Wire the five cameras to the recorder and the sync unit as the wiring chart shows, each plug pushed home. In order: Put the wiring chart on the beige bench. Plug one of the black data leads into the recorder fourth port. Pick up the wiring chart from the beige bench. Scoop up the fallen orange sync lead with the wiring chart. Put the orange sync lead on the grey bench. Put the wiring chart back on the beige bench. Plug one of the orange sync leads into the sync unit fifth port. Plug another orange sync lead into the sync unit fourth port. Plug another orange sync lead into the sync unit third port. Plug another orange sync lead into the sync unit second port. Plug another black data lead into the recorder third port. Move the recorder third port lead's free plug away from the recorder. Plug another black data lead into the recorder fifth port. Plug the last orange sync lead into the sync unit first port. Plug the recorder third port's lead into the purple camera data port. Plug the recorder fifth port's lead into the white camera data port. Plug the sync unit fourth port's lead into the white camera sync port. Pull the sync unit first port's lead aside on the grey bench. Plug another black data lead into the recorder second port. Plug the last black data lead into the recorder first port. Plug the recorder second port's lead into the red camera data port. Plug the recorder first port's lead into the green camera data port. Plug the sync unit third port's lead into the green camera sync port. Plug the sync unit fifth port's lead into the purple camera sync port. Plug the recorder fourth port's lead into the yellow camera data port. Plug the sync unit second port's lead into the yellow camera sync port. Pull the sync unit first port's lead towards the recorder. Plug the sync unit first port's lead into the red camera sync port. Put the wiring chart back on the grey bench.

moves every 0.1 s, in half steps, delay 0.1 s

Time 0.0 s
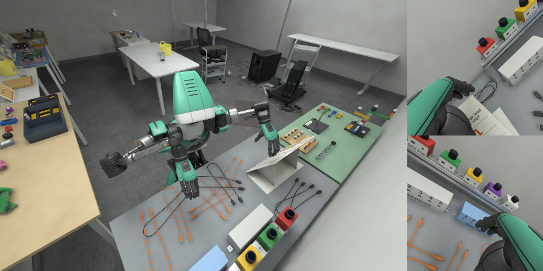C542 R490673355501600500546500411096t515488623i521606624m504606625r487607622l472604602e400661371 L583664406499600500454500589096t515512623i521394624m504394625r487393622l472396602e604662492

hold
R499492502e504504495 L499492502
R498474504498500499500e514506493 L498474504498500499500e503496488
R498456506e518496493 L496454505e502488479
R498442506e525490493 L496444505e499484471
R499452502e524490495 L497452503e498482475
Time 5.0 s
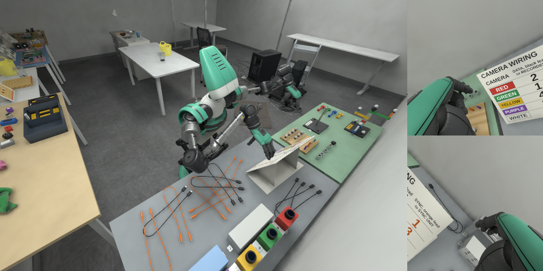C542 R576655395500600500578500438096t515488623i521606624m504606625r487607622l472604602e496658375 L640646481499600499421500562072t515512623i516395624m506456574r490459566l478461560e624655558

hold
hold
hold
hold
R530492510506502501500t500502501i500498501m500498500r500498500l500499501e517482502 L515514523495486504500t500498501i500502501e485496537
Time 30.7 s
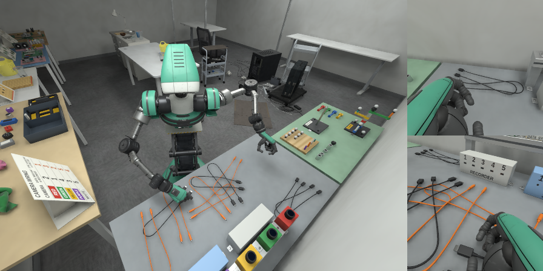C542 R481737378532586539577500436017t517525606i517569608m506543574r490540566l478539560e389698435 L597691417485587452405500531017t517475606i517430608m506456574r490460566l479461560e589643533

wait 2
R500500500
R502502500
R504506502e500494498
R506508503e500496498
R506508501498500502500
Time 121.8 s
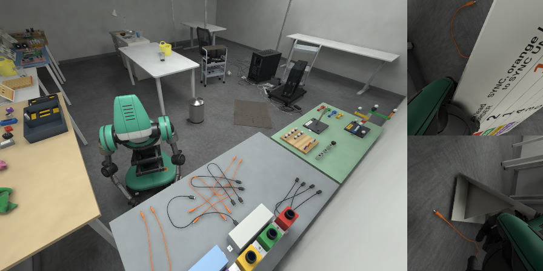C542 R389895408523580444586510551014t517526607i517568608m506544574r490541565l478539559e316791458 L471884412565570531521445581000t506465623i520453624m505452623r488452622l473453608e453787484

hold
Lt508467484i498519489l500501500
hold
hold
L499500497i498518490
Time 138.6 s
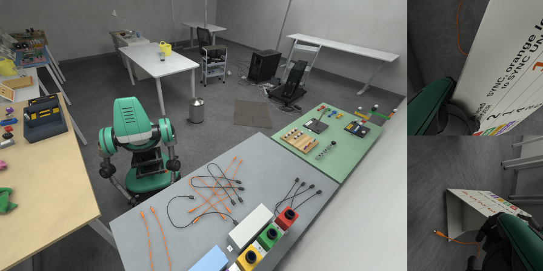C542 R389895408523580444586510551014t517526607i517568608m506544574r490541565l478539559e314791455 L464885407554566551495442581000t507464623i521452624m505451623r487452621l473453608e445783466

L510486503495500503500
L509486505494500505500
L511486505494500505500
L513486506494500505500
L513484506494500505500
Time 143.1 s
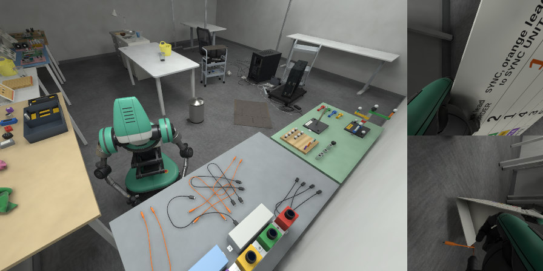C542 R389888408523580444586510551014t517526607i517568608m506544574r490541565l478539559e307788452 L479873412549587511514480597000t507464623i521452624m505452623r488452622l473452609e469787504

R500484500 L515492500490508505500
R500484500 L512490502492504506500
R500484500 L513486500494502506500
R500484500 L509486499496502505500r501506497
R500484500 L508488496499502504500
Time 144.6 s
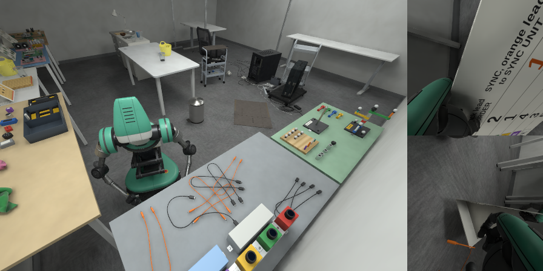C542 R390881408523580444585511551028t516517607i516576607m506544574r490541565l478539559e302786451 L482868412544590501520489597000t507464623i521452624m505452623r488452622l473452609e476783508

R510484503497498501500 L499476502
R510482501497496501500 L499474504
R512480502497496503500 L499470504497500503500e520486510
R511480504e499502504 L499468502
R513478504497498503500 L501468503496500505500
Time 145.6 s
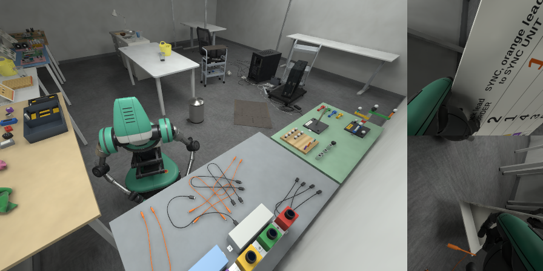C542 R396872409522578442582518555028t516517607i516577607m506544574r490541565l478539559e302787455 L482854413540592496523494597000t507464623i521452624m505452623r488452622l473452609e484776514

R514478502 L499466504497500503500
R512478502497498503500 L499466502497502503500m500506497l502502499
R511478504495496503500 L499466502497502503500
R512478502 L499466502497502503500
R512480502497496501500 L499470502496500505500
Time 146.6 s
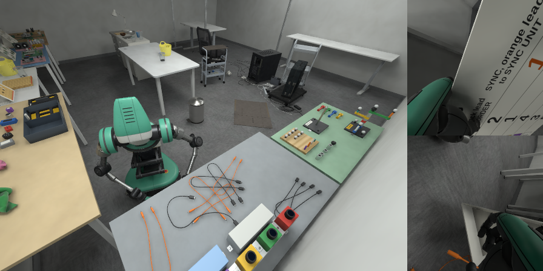C542 R402863410523576439578523558028t516517607i516577607m506544574r490541565l478539559e304788458 L482840413535593491524500597000t507464623i521452624m505452623r488452622l474452609e490768518

R504492501 L500488500497500501500
L500492500l500503499
R502496501 L500494500499500502500
R500498500
hold
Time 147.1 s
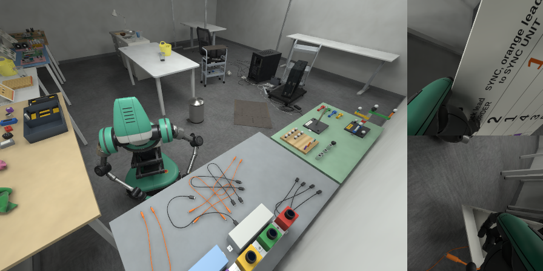C542 R402861410523576439578524558028t516517607i516577607m506544574r490541565l478539559e304789458 L482839413534593491525501597000t507464623i521452624m505452623r488452622l473452609e491767519

hold
hold
hold
hold
hold
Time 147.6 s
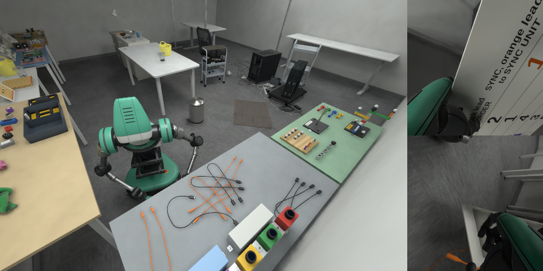C542 R402861410523576439578524558028t516517607i516577607m506544574r490541565l478539559e304789458 L482839413534593491525501597000t507464623i521452624m505452623r488452622l473452609e491767519

hold
hold
hold
hold
hold
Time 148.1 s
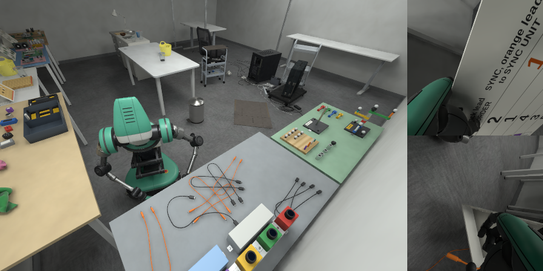C542 R402861410523576439578524558028t516517607i516577607m506544574r490541565l478539559e304789458 L482839413534593491525501597000t507464623i521452624m505452623r488452622l473452609e491767519

hold
hold
hold
hold
Ri500501501
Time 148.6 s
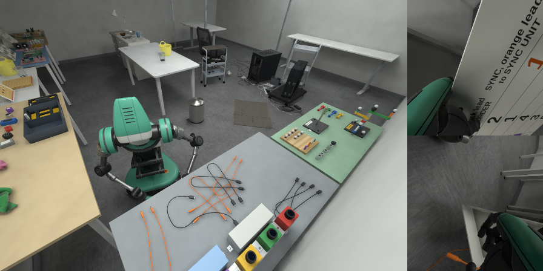C542 R402861410523576439578524558028t516517607i516577607m506544574r490541565l478539559e304789458 L482839413534593491525501597000t507464623i521452624m505452623r488452622l473452609e491767519

Rt501497506i500505508m500500507
Rt502489514i502515516m499505526
Rt499479516i505523516m499530545
Rt498476510i506521508m500552542
Rt499482503i506509502m501552524
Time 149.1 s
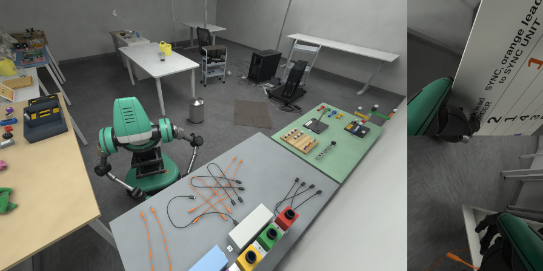C542 R402861410523576439578524558062t517502623i519599625m505557611r490541565l478539559e304789458 L482839413534593491525501597000t507464623i521452624m505452623r488452622l473452609e491767519

Rt500491499i504504499m502537506
Rt500496499i502503499m501518500
hold
Rt499506501i500498500m500497500
R502506494497494501500t500513502i500492501m500490500
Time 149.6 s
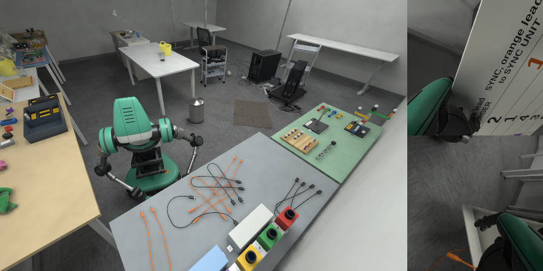C542 R402861410523576439578524558096t515488623i524605624m507606625r490541565l478539559e304789458 L482839413534593491525501597000t507464623i521452624m505452623r488452622l473452609e491767519

R504516487497486501500t500517501i500487501m500488500
R506522481497482503500t500513500i500487500m500488500e510492455
R504522480497482503500t500511500i500488500m500488500e510490455
R506520481495482503500t500512500i500489500m500488500e512492460
R504522480496482501500t500510500i500488500m500488500
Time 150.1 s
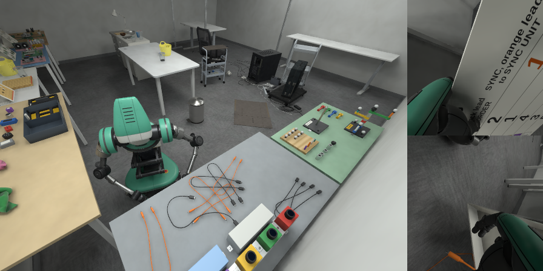C542 R404866407528575440570527567065t515508624i524587625m506588625r490541565l478539559e306787451 L482839413534593491525501597000t507464623i521452624m505452623r488452622l473452609e491767519

R506522481496482501500t500509500i500488500m500488500
R504522480497482501500t500503500i500494500m500490500
R506522481497482501500t500502500i500495500m500495500
R504520480496482501500t500503500i500497500m500497500 Li498518491m499507496l502503498
R506520481496482501500
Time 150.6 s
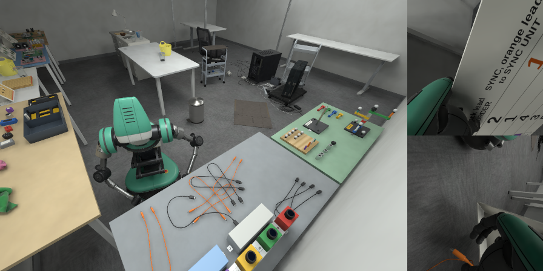C542 R405872402537573442558530576041t515518624i524574625m506573625r490541565l478539559e310786443 L482839413534593491525501597000t507464623i521452624m505452623r488452622l473452609e491767519

R506520481496482501500t500506499i500497499m500496499 Lm500506497
R505514485497488501500t500501500i500499500m500499500 Li498518490m501502499r501505498l501502499
R502506494t500501500
Rm500502501 Lm501504498
hold
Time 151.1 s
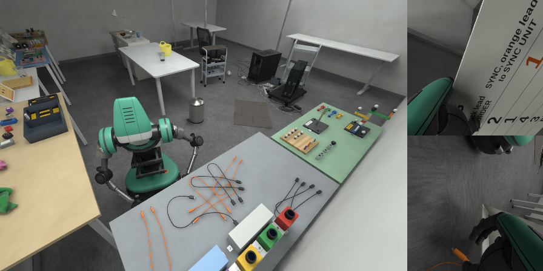C542 R407875399542572445550532580035t515521624i524572625m506571625r490541565l478539559e315786439 L482839413534593491525501597000t507464622i520451625m504451624r488453622l474452608e491767519

Lt507468485i498520489m501505497
hold
hold
R506510494t500502500i500498500m500497500 Li498518491m500506497l500502499
R511520485t500507499i500497500m500496499
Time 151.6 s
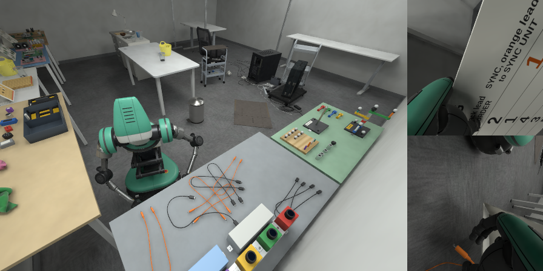C542 R407875399542572445550532580036t515521624i524572625m506572626r490541565l478539559e315786439 L482839413534593491525501597000t507464623i521452625m505451623r488453622l474452608e491767519

R517526480t500502500i500498500m500498500
R517526480t500508499i500496499m500496499 Li498519489m501505497
R515524484t500498500i500501500m500501500
R512520483498500499500i500501500m500501500
R508514488
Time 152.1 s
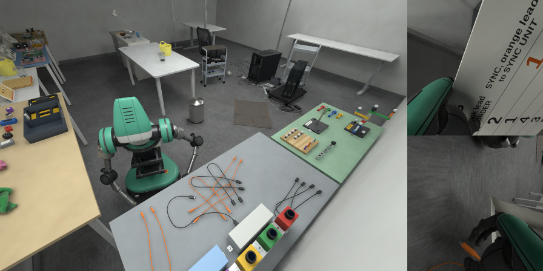C542 R410882394542572445550532580027t515527624i524569625m506569625r490541565l478539559e325787438 L482839413534593491525501597000t507464623i521452624m505451623r488453622l473452608e491767519

R507510492 Li498518490m500506496r501506497
hold
R503502499
hold
Lt506468485i498519490m500506497
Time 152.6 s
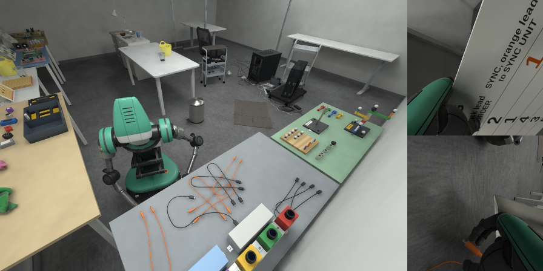C542 R412884393542572444550533580031t515524624i524570625m506570625r490541565l478539559e330787438 L482839413534593491525501597000t507464623i521451624m505451623r487453622l473452608e491767519

hold
Rt500501500i500498500m500498500
Rt500504500i500496500m500495500 Lm500505497
Ri500496500
Ri500495500m500495500 Lm501504498
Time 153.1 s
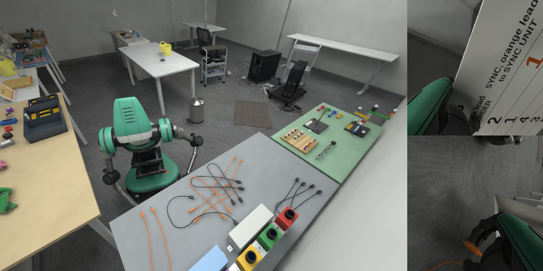C542 R412884393542572444550533580026t515526624i524567625m506567625r490541565l478539559e330787438 L482839413534593491525501597000t507464623i521451625m503452623r487453622l473452608e491767519

Rt500503500i500495500m500495500 Lm501503499
Ri500495500m500495500
Rt500503500i500495500m500495500 Lm501505497l500502500
Rt500503500i500495500m500495500
Rt500503500i500495500m500495500
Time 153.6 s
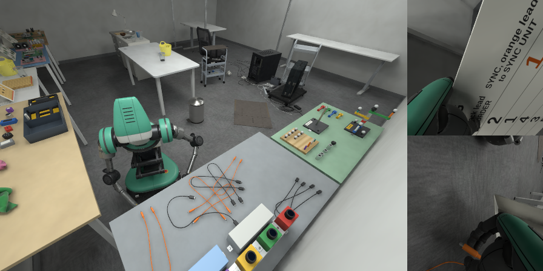C542 R412884393542572444550533580015t515530624i524560625m506560625r490541565l478539559e330787438 L482839413534593491525501597000t507464623i521451625m504451624r487453622l473452609e491767519

Rt500503500i500495500m500495500
Rt500504500i500495500m500495500 Lm500506496l499502499
Ri500495500m500495500
Rt499504501i500495500m500496500
Rt500502500i499498500m500498499 Lm500505497
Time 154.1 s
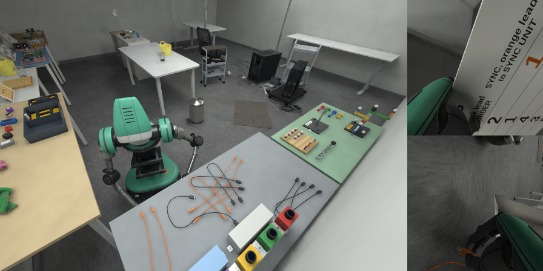C542 R412884393542572444550533580003t516534624i524553626m506552626r490541565l478539559e330787438 L482839413534593491525501597000t507464623i521451625m504451623r487453622l473452609e491767519

Rt500509498i499495498m499495498r500500499l501501499
Rt501511497i499494498m499495498r500500497l501501498
Rt501510497i499495498m500495498l501500497 Lm501503499
Rt501509497m500496498r500500497l500500497
Rt501510497i498495498r500500497
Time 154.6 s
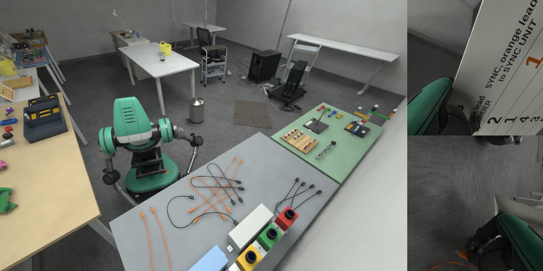C542 R412884393542572444550533580000t515540623i524549625m506548624r490541563l479539557e330787438 L482839413534593491525501597000t507464623i521451625m504451624r487453622l473452609e491767519

Rt501511496m499496498l500501498 Lt505468485m501505497
Rt501508496i499496498m500497498
Rt500498499i501506500m500507500r500500501l500500501
Rt500485501i502516501m501518502r500500504
Rt500480502i501519501m500521502 Lm500506496
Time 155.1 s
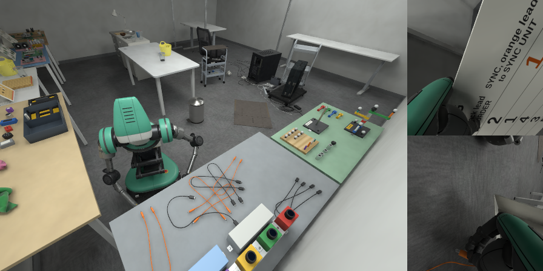C542 R412884393542572444550533580000t515541622i524551625m506551624r490541561l479540555e330787438 L482839413534593491525501597000t507464623i521451625m504451624r487453622l473452609e491767519

Ri500517501m500518501r500500504l500500502
Ri499510500
Rl500500502 Lm501504498l500502499
Rl500500502
hold
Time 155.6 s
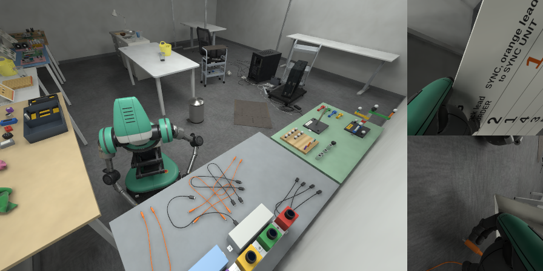C542 R412884393542572444550533580036t515521625i524572626m506572625r490541566l478540558e330787438 L482839413534593491525501597000t507464622i521451625m504451623r487453622l473452609e491767519

Lm500506497
hold
hold
R506504500t500504500i500496500m500496500 Lt505469485m501504497
R510512501t500507499i499496499m500497499 Lm501503498
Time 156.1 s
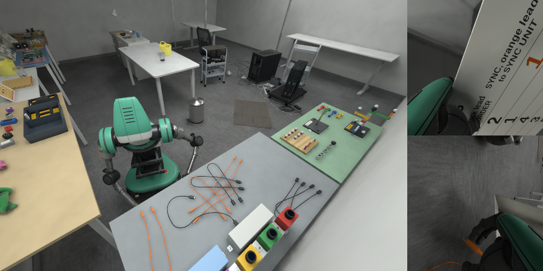C542 R412884393542572444550533580036t515521625i524572626m506573625r490541566l478540559e330787438 L482839413534593491525501597000t507464622i521451625m503452623r487453622l473452609e491767519

R515516500t500503500i500497500m500498500
R511514499t500505499i500497499m500498499 Lm501505497
R509508499t500511498i500494499m500495499r500500498l501500498
Rt499500500i500501500m500499500r500499500l501500500
Ri500502501r500500501 Li497520489m500506496
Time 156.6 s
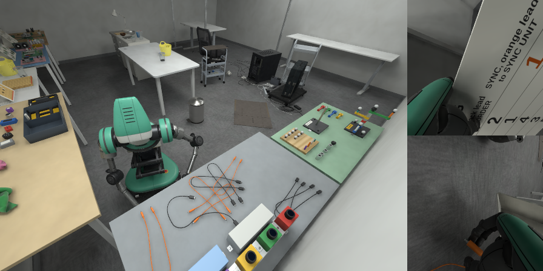C542 R414887393542572444550533580019t515531623i524565625m506567624r490541565l479540559e336787438 L482839413534593491525501597000t507464622i521451625m505451623r487453622l473452609e491767519

Rt500493501
Ri500501500
Rt500504500i500495499m500496500 Li497519490m500505498
Rt500505500i500494500
Rm500496500
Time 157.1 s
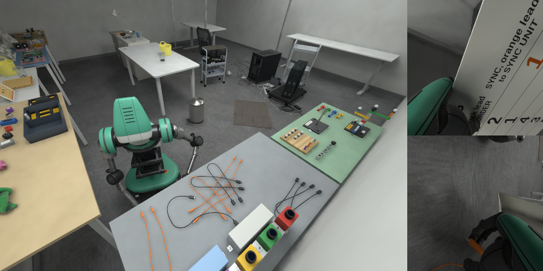C542 R414887393542572444550533580024t515527624i524566625m506567625r490540566l479540559e337787438 L482839413534593491525501597000t507464622i521452625m504451623r487453622l473452609e491767519

Rt500504500i500496500m500496500 Li497519489m501504498
Rt500503500i500494500m500496500
Rt500503500m500495500
Rt500504500i500495500m500495500
Rt500504500i500494500m500495500 Lm500505497
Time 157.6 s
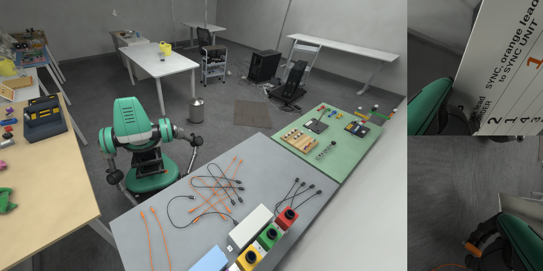C542 R414887393542572444550533580011t515533624i524558626m506560625r490540566l479540559e337787438 L482839413534593491525501597000t507464622i521452624m504451624r487453622l473452609e491767519

Rt500504500i500494500m500495500
Rt500504500i500494500m500495500
Rt500504500m500495500 Lm501504498
Rm500496500
Rt500505498i498495498m500499499r500500499
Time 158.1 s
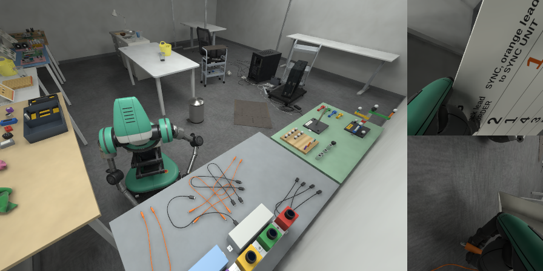C542 R414887393542572444550533580000t515537625i525552626m506552625r490540566l479540559e337787438 L482839413534593491525501597000t507464622i521452624m504451623r487453622l473452609e491767519

Rt501511496i497492497m500497498r500500497l500500498
Rt502517493i497490496m499495496 Lm500505497
Rt503515494i498492497r500500497l500500497
Ri498491497r500500497
Rm500496498l501500498 Lt504469486m501504498
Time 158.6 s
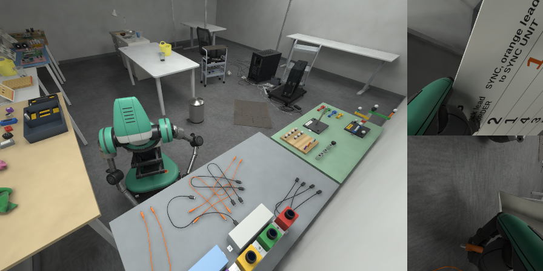C542 R414887393542572444550533580000t514542623i524550625m506550623r490540563l479540557e337787438 L482839413534593491525501597000t507464622i521452624m504452623r487453622l473452609e491767519

Ri497490496r500500497l501501498
Ri497491496l501501498
Rr499500497l500500498 Lm500505497
Rl500500498
Rr500501497l500500498
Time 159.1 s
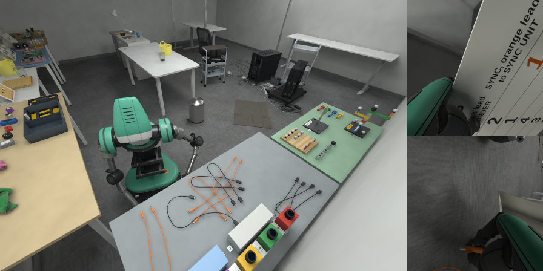C542 R414887393542572444550533580000t513540623i524548625m506549623r490540559l479540554e337787438 L482839413534593491525501597000t506464623i521452624m504452623r487453622l473452609e491767519

Lm501503498
Rl500501498
hold
Rt505515495r499501499 Lm500505497
hold
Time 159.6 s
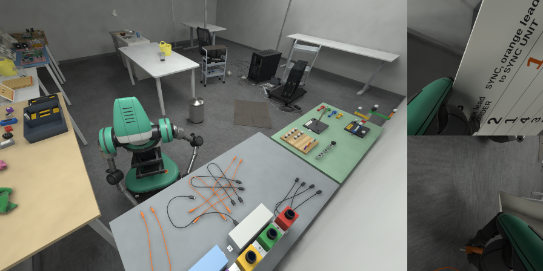C542 R414887393542572444550533580000t513540623i524548625m506549623r491541557l478541551e337787438 L482839413534593491525501597000t506464623i521452624m504451623r487453622l473452609e491767519

hold
Li497519489m501503498
hold
hold
hold
hold
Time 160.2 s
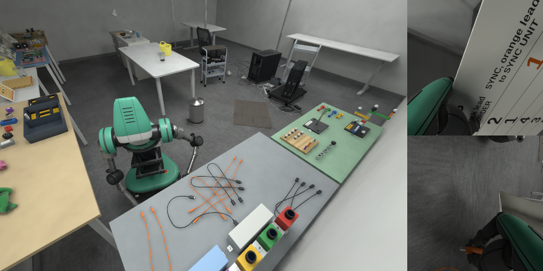C542 R414887393542572444550533580000t513539623i523548625m506549623r490542556l478541551e337787438 L482839413534593491525501597000t506464623i521452624m504451623r487453622l473452609e491767519

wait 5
Rt506516494r500501499
hold
hold
Rt506514495i498494497m500498499
Rt506513496i498495498m500499500
Rt506512496
Rt505511497
Ri499495498m500499499
